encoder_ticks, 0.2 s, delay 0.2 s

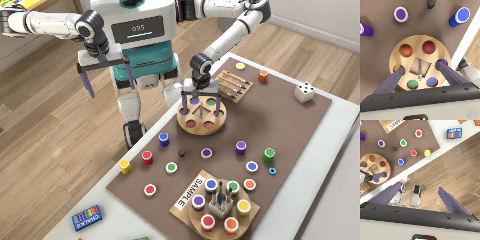R joints 134 30 -105 92 -53 97 -122, 422 -135 1052, 1 0 -100, 0 -100 0, 128. L joints 113 42 -116 113 -78 75 -135, 417 183 821, 0 0 -100, -35 -94 0, 118. Torso joints 246. Base. Camera 1188 -25 1790, -61 9 -79, 22 97 -6
3573,2391,849,3091,1449,3154,665,128,3332,2531,728,3330,1158,2896,506,118,246,0,0,2048

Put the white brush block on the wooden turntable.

3501,2374,833,3119,1342,3044,646,71,3390,2638,728,3390,1174,2949,599,118,246,0,0,2048
